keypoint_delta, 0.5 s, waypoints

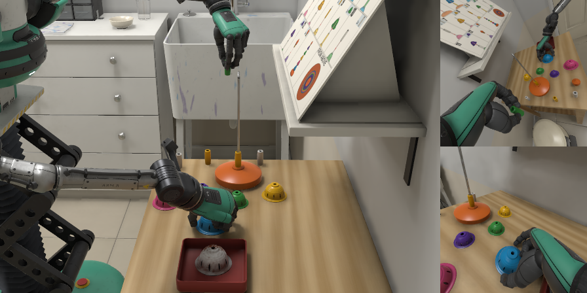R -22 635 903, -10 90 42, 98 1 21, 46, tips 15 5 124, 15 88 125, 7 44 74, -10 40 66, -22 40 59. L 16 401 1284, 1 100 0, -53 1 85, 8, tips 15 -33 124, 24 -56 125, 7 -57 125, -10 -43 56, -22 -42 51. Base. Camera 653, -1 45 89, 100 1 0

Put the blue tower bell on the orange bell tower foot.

R500500500510500502491499497t500506500i500492500m500500500r500500500l500500500 L500500500504500493495500507t502494499i499506498m500501500r500500500l500500500 B500500500
